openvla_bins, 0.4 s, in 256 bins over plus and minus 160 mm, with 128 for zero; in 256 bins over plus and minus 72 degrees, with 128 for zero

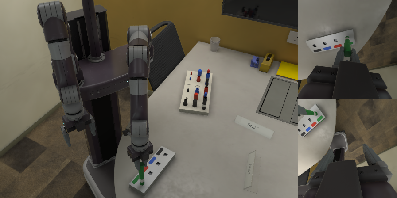R -270 151 1156, 1 75 66, -84 36 -40, 94. L -34 278 1231, 1 76 65, -86 34 -38, 23. Base. Camera 1184, -1 -76 -65

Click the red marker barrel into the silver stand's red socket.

128 127 128 128 128 128 255 128 127 128 128 128 128 115 128 128 128
